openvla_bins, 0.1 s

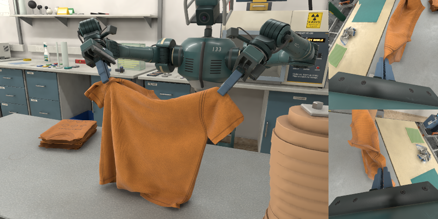R -178 -92 759, 34 87 -36, -41 -21 -89, 4. L 154 -48 649, -67 74 -3, 15 18 97, 2. Base. Camera 1302, 2 -96 -29

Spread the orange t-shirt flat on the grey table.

132 136 142 131 127 128 0 132 136 142 132 130 126 9 128 128 128
